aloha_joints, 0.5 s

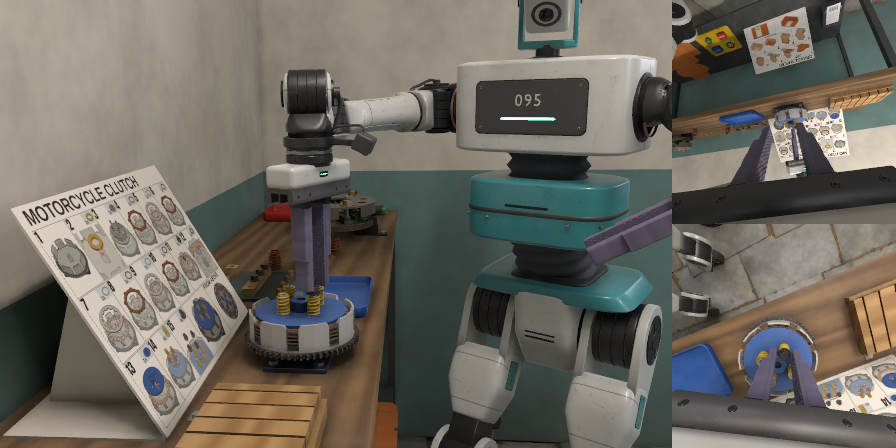R joints 87 13 -75 56 -101 100 -53, 593 -116 941, 0 0 -100, 100 6 0, 24. L joints 4 47 16 121 101 -82 -40, 415 216 997, 33 -80 -50, 92 38 0, 40. Torso joints 341. Base. Camera 1229 463 1196, -75 -63 -20, -64 77 -2
[0.075, 0.816, 0.283, 2.110, 1.758, -1.436, -0.707, 0.31, 1.510, 0.234, -1.307, 0.969, -1.763, 1.745, -0.919, 0.19, 0.341, 0.000, 0.000, 0.000]

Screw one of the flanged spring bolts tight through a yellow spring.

[0.075, 0.816, 0.283, 2.110, 1.758, -1.436, -0.707, 0.31, 1.532, 0.237, -1.360, 0.962, -1.713, 1.719, -2.051, 0.19, 0.341, 0.000, 0.000, 0.000]
